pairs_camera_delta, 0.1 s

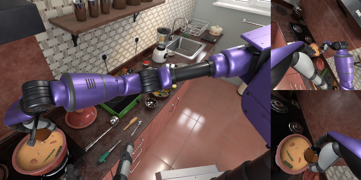R -468 185 704, -2 52 86, -100 -7 2, 96, tips 26 18 218, 41 142 219, 11 139 219, -18 75 98, -39 73 89. L -109 216 431, -12 -49 87, 90 -42 -11, 168, tips 26 18 216, 37 -182 218, 7 -183 219, -22 -184 213, -49 -181 180. Camera 1777, 4 -71 -70

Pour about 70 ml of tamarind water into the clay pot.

R: position x=+0 y=-2 z=+3 rotation rx=-4.2 ry=-0.4 rz=+0.2 grip=-15 thumb thumb_x=+1 thumb_y=+18 thumb_z=-1 index index_x=-1 index_y=-12 index_z=-1 middle middle_x=+0 middle_y=-6 middle_z=-1 ring ring_x=+0 ring_y=+0 ring_z=+0 little little_x=+1 little_y=-1 little_z=+0 | L: position x=+0 y=+0 z=+0 rotation rx=+0.0 ry=+0.0 rz=+0.0
